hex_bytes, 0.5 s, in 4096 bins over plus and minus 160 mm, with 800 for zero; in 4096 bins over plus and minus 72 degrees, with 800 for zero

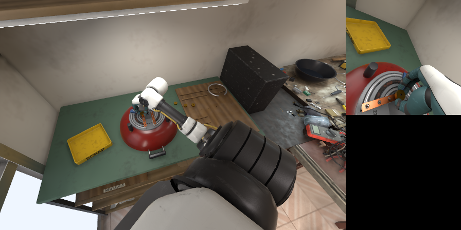R -164 588 492, 1 100 1, -91 0 41, 16, tips 16 31 124, 23 64 125, 6 62 125, -10 42 57, -22 42 51. Base. Head -51 51. Camera 732, 0 78 63, 100 0 0

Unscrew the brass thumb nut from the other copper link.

801802801802801201FCA800800800800800800800800800800800800800800800800800800800800
